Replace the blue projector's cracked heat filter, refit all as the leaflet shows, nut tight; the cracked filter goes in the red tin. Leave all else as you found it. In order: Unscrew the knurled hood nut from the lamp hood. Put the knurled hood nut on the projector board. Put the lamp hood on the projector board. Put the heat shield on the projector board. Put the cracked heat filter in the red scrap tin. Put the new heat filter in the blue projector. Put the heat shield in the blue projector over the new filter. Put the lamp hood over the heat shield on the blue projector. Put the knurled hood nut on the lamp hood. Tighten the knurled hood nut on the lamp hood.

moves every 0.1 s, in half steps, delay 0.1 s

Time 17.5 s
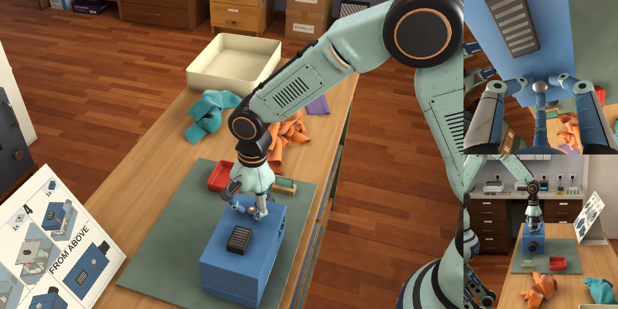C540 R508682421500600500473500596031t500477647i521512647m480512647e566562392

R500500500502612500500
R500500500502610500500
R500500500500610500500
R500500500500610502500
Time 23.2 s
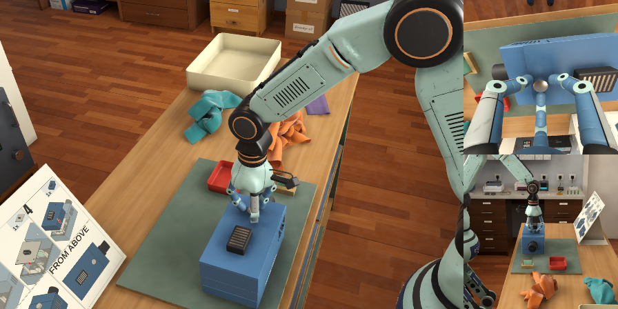C540 R508682421500600500411500455030t500477647i520512647m480512647e566562392

R500500500500612500500
R500500500500610500500
R500500500500612500500
R500500500500612500500
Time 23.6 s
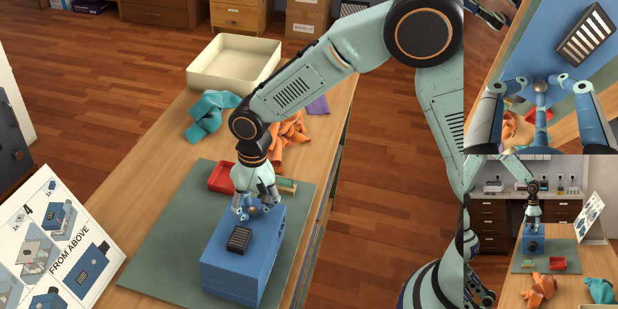C540 R508682421500600500406500535030t500477647i520512647m480512647e566562392

R500500500500610500500
R500500500502608500500
R500500500502610500500
R500500500500610500500
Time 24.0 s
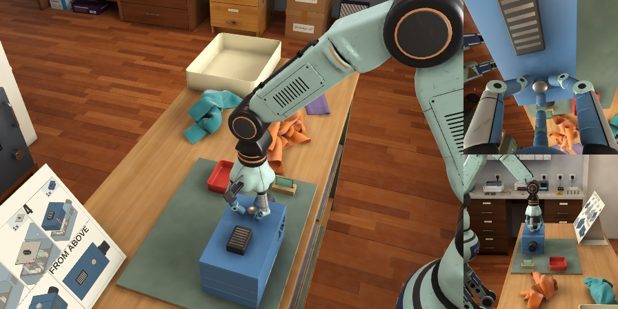C540 R508682421500600500464500593030t500477647i520512647m480512647e566562392

R500500500500610500500
R500500500502610500500
R500500500502610500500
R500500500502612500500
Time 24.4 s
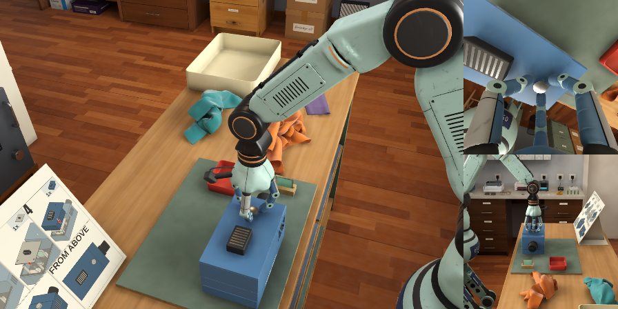C540 R508682421500600500544500590030t500477647i520512647m480512647e566562392

R500500500502610500500
R500500500500612500500t500505500i495497500m504497500
R500500500500610502500
R500500500502594500500t500505500m504497500
